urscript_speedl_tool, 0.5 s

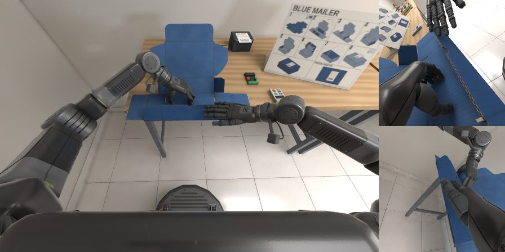R 148 472 294, -21 97 10, -90 -24 37, 30, tips 56 104 74, 27 143 97, 4 153 102, -17 146 96, -41 125 82. L -41 478 427, 0 100 1, -100 0 -1, 61, tips 15 -10 124, 21 -87 125, 4 -86 124, -12 -87 122, -27 -89 109. Base. Head 0 55. Camera 1355, 0 85 53, 100 0 0

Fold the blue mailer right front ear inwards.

speedl(in_tool([0.068, -0.130, 0.028, -0.03, 0.01, -0.06]), a=5) # right
rq_move(175) # right
set_thumb([0.000, 0.000, 0.000]) # right
set_index([0.000, 0.000, 0.000]) # right
set_middle([0.000, 0.000, 0.000]) # right
set_ring([-0.004, -0.002, 0.002]) # right
set_little([0.001, -0.004, 0.002]) # right
speedl(in_tool([0.001, 0.000, -0.003, 0.00, 0.00, 0.00]), a=5) # left
rq_move(86) # left
set_thumb([0.000, 0.000, 0.000]) # left
set_index([0.000, 0.000, 0.000]) # left
set_middle([0.000, 0.000, 0.000]) # left
set_ring([0.000, 0.000, 0.000]) # left
set_little([0.000, 0.000, 0.000]) # left
set_base([0.000, 0.000, 0.000])
set_head([0.00, 0.00])
